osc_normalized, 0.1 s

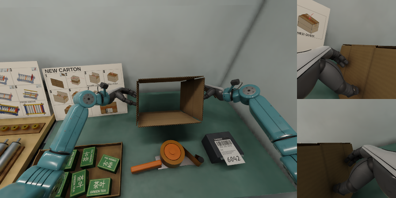R 608 -226 178, -10 92 -38, 98 1 -22, 67, tips 14 6 124, 22 88 125, 4 87 125. L 588 70 179, -1 -90 -43, -97 -9 22, 67, tips 11 -5 124, 20 -86 125, 4 -87 126. Base. Head 0 44. Camera 156 0 592, 72 0 -69, 0 -100 0

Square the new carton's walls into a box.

[-0.011, 0.036, 0.010, 0.027, 0.120, -0.015, -0.35, 0.000, 0.000, 0.000, 0.000, 0.000, 0.000, 0.000, 0.000, 0.000, 0.000, 0.031, 0.006, -0.036, 0.122, 0.005, -0.36, 0.000, 0.000, 0.000, 0.000, 0.000, 0.000, 0.000, 0.000, 0.000, 0.000, 0.000, 0.000, 0.000, 0.000]
